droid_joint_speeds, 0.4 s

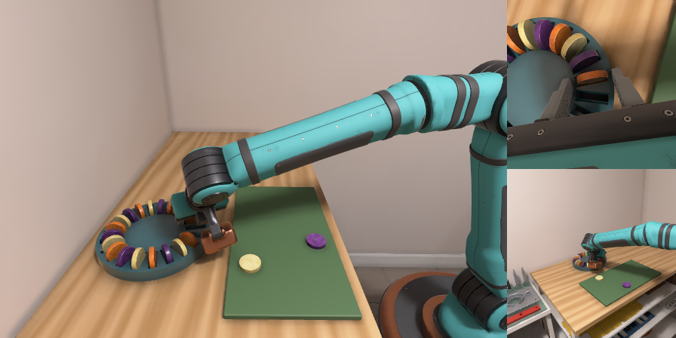R joints -6 16 91 -40 65 -94, 865 -50 45, 25 -56 -79, -91 -41 0, 58. Base. Camera 757 515 455, -5 -89 -45, -100 5 1

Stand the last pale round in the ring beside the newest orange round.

[0.06, -0.04, -0.22, 0.56, 0.27, -0.35, 0.47, 0.000, 0.000, 0.000]
